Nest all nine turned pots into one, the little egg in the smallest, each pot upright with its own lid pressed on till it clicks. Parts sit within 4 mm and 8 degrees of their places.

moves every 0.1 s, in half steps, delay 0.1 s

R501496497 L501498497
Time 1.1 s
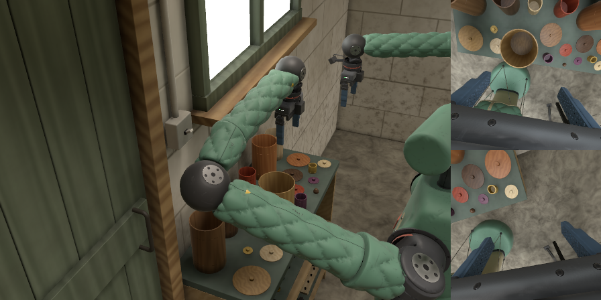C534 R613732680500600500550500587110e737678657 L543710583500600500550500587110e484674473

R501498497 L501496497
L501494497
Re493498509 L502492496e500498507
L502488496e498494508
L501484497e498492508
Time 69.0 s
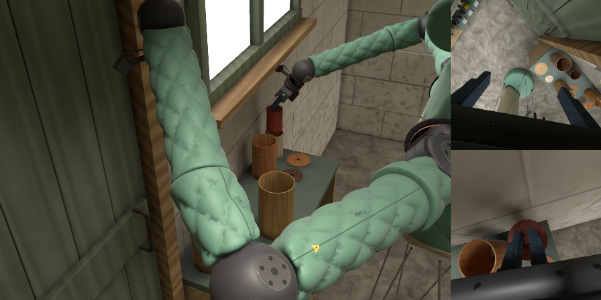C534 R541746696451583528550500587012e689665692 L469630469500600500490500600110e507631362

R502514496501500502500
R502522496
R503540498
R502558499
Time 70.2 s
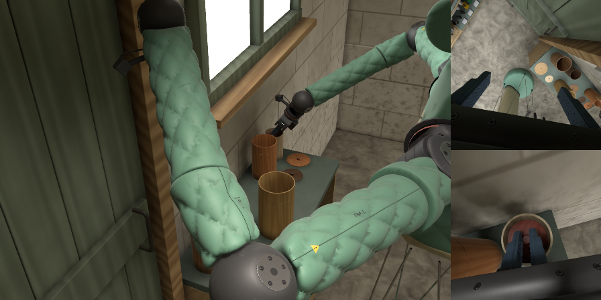C534 R541778696450582529550500587012e681675692 L469630469500600500490500600110e507632362

hold
hold
R502500499500500500515
hold
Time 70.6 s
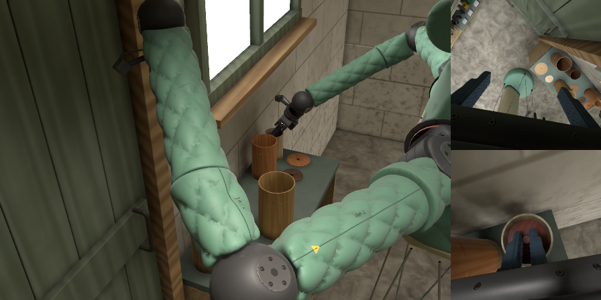C534 R541778696451582529550500587012e681676692 L469630469500600500490500600110e507631362

hold
hold
R502496499
R502484499
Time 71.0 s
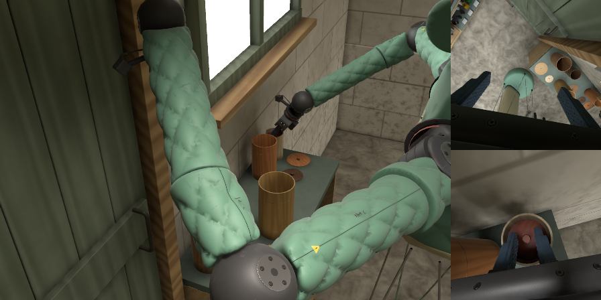C534 R541778695450582529550500587027e681676692 L469630469500600500490500600110e507631362

R501468497
R501450490498502497500
R502438480496504493500
R499432459492508486500
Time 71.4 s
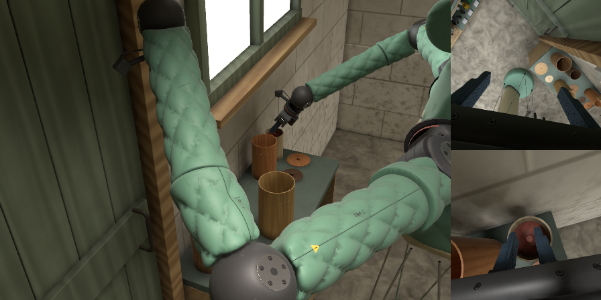C534 R541771694452583528550500586027e682674692 L469630469500600500490500600110e507632362

R495436440489514481500e456478508
R487454428487516478500
R487476431486514480500
R488496437487512482500
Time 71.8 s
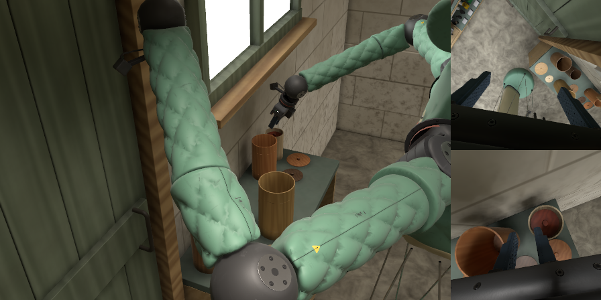C534 R540760682466591525558500581027e677669693 L469630469500600500490500600110e507631362

R491504450489510486500
R494508466492508491500
R497506479
R499502491499502498500
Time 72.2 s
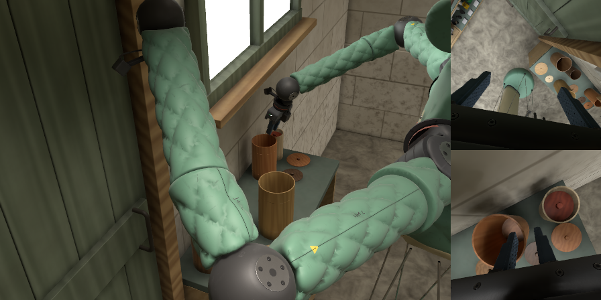C534 R537761673476595520564500577027e668671694 L469630469500600500490500600110e507631362

hold
R502498499
hold
hold
R502508499
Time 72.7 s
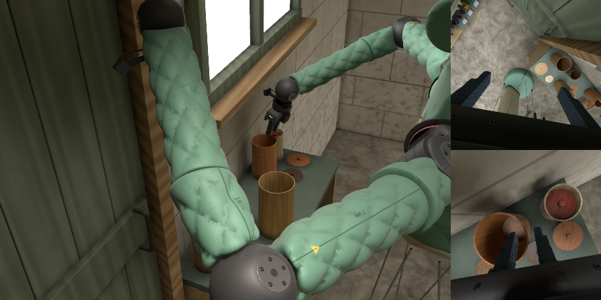C534 R537762672476595520564500577027e667671694 L469630469500600500490500600110e507631362

R503520501
R503530501
R501534502
R502528499e478508499
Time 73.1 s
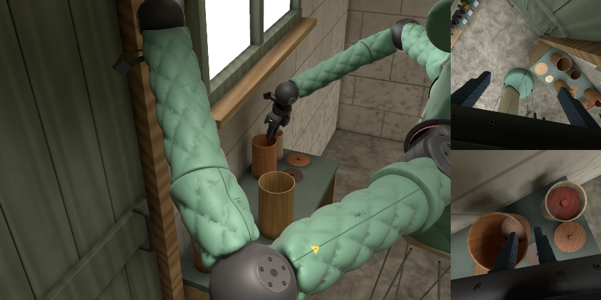C534 R537767672476595520564500577027e666673694 L469630469500600500490500600110e507631362

R502516499
hold
hold
hold
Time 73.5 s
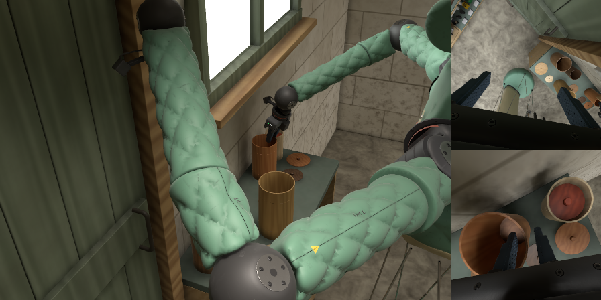C534 R537770672476595520564500577027e664674694 L469630469500600500490500600110e507631362

R503498501
hold
R504498502
hold
R503498501
hold
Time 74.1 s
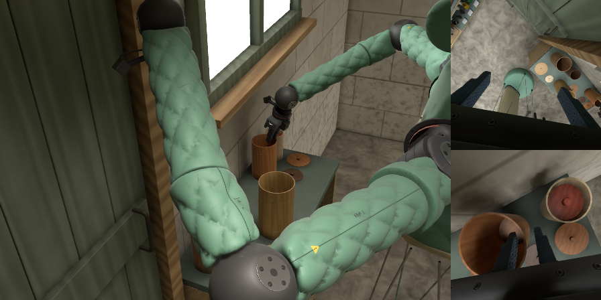C534 R537770673476595520564500577027e665674694 L469630469500600500490500600110e507631362

hold
R503498501500500500472
hold
hold
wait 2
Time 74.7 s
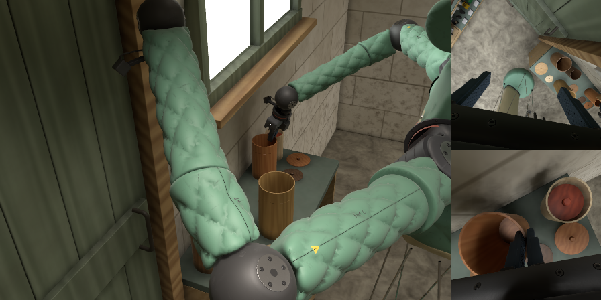C534 R537770673476595520564500577005e665674694 L469630469500600500490500600110e507631362

hold
R502496499
R502486499
R504472495
R511462487
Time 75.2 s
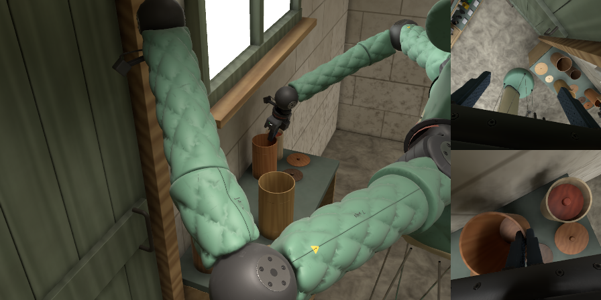C534 R537770673476595521564499577004e665673694 L469630469500600500490500600110e507631362

R521458476
R535462461
R547470446
R564482436e529496499
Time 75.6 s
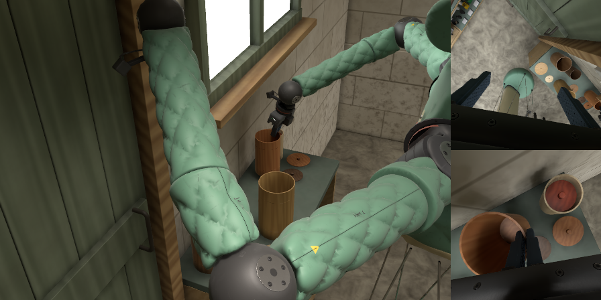C534 R541762668476595521564499577004e669671694 L469630469500600500490500600110e507631362

R572490429498498501500e531494498
R578496428
R578502428499498498500
R574510433499498498500
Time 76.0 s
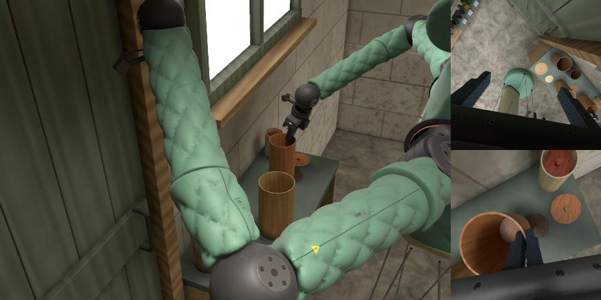C534 R555760653475595520563500577004e678670693 L469630469500600500490500600110e507631362

R565518440
R552526458
R536528474498502501500
R524526486498504501500
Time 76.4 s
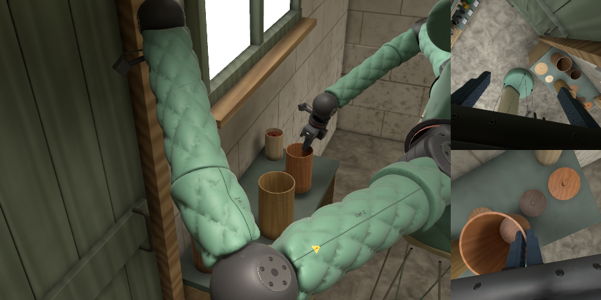C534 R568764642476595520563499578004e684672692 L469630469500600500490500600110e507631362

R515516494e490504499
R507508496
R502500499
hold
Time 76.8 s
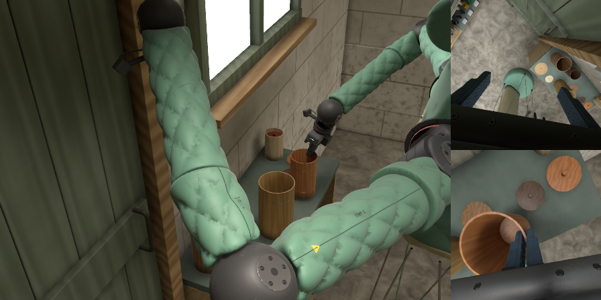C534 R571768640476595520564500577004e685673692 L469630469500600500490500600110e507631362

hold
hold
hold
R502496499
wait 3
R502508499
R502516499
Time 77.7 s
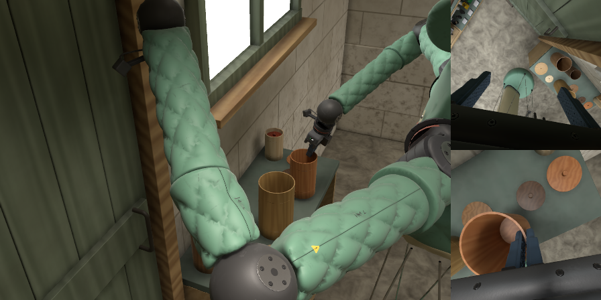C534 R571768640476595520564500577004e685673692 L469630469500600500490500600110e507631362

R502512499
R502502499
hold
hold
R502500499500500500519
